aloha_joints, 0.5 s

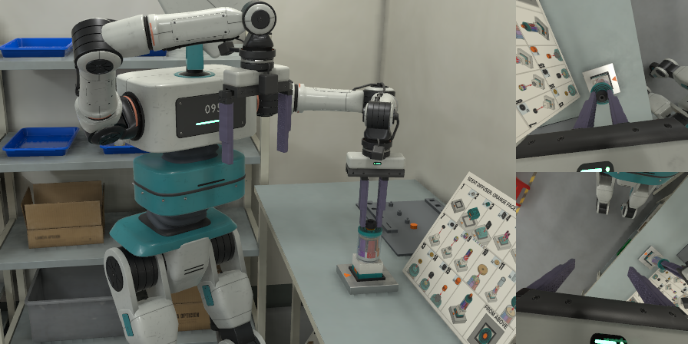R joints 133 22 -104 84 -51 98 -120, 430 -93 1166, 0 0 -100, 0 100 0, 128. L joints 88 50 -82 104 90 -96 -166, 458 240 941, 0 0 -100, -63 -78 0, 27. Torso joints 350. Base. Camera 1350 -830 1514, -74 60 -31, 62 78 1
[1.531, 0.880, -1.440, 1.809, 1.570, -1.673, -2.892, 0.21, 2.317, 0.387, -1.811, 1.471, -0.897, 1.709, -2.095, 1.00, 0.350, 0.000, 0.000, 0.000]

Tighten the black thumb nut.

[1.558, 0.881, -1.466, 1.808, 1.586, -1.665, -2.492, 0.33, 2.322, 0.384, -1.808, 1.459, -0.893, 1.719, -2.100, 1.00, 0.346, 0.000, 0.000, 0.000]
